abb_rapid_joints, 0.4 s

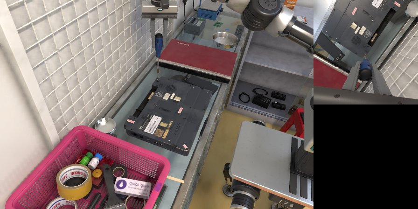R joints 10 70 67 22 -62 101 75, 700 3 216, -1 0 -100, 90 44 -1, 31. Torso joints 314. Camera 364 818 724, 27 -67 -69, -91 -41 3
MoveAbsJ [10.1,69.7,67.3,22.2,-61.8,101.5,74.8], vmax, fine, tool0;
g_MoveTo 30.6;
Set_torso [314.3];

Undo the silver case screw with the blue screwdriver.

MoveAbsJ [10.2,68.8,63.5,23.1,-57.8,100.6,132.3], vmax, fine, tool0;
g_MoveTo 0.5;
